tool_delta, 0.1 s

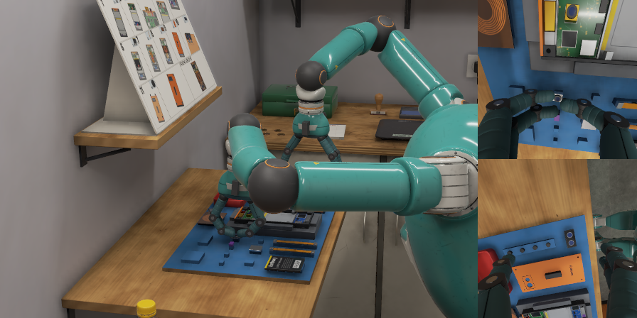R 162 621 1843, 0 100 0, 91 0 -40, 126, tips 0 -75 146, 12 74 147, -12 74 147. L -23 680 1579, -10 99 -12, 97 7 -24, 4, tips 0 12 129, 12 -12 131, -12 -5 130. Base. Camera 1602, -1 30 95, 100 2 0

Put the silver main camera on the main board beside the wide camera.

Rt500500500i500500500m500500500 L500500500500500500496t500496498i500503498m500500499 B500500500
